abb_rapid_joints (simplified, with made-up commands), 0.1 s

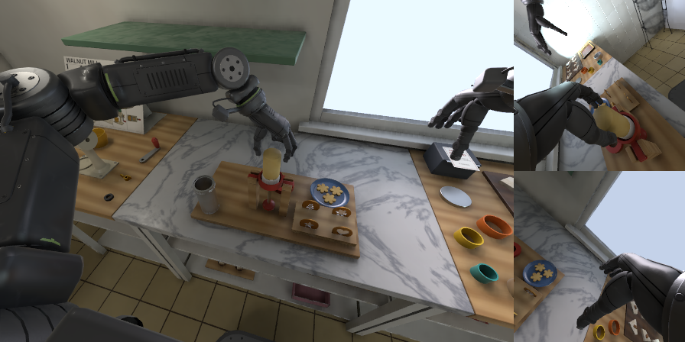R joints 142 57 -122 113 90 -69 53, 508 -240 1139, 0 0 -100, 100 0 0, 81, tips 13 -10 103, 18 89 104, 3 90 105, -11 90 102, -24 88 86. L joints 106 42 -98 97 125 -61 -40, 492 73 1046, 0 0 -100, -1 100 0, 54, tips 13 -6 105, 20 -72 106, 5 -72 105, -8 -35 54, -18 -34 48. Torso joints 687. Base. Head 14 46. Camera 132 20 1359, 68 17 -72, 25 -97 0
T_ROB_R: MoveAbsJ [142.2,56.8,-121.8,112.6,90.5,-69.4,53.5], v10, fine, tool0;
T_ROB_R: g_MoveTo 80.6;
T_ROB_R: Set_thumb [12.5,-10.3,103.3];
T_ROB_R: Set_index [17.7,89.0,104.3];
T_ROB_R: Set_middle [3.3,89.6,105.3];
T_ROB_R: Set_ring [-10.5,89.9,102.2];
T_ROB_R: Set_little [-23.7,87.8,85.8];
T_ROB_L: MoveAbsJ [105.7,41.7,-97.6,97.4,124.6,-61.5,-40.1], v10, fine, tool0;
T_ROB_L: g_MoveTo 54.1;
T_ROB_L: Set_thumb [13.0,-5.8,104.9];
T_ROB_L: Set_index [20.0,-72.5,105.7];
T_ROB_L: Set_middle [5.5,-72.4,105.4];
T_ROB_L: Set_ring [-8.1,-34.9,54.0];
T_ROB_L: Set_little [-18.4,-33.5,48.4];
Set_torso [687.4];
Set_base [0.0,0.0,0.0];
Set_head [14.4,45.6];

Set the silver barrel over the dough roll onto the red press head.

T_ROB_L: MoveAbsJ [105.8,41.7,-97.6,97.4,124.7,-61.6,-40.1], v10, fine, tool0;
T_ROB_L: g_MoveTo 56.1;
T_ROB_L: Set_thumb [13.0,-3.8,104.9];
T_ROB_L: Set_index [20.0,-74.6,105.7];
T_ROB_L: Set_middle [5.5,-74.5,105.4];
T_ROB_L: Set_ring [-8.1,-34.2,55.4];
T_ROB_L: Set_little [-18.4,-33.5,49.4];
Set_base [0.1,0.0,0.0];
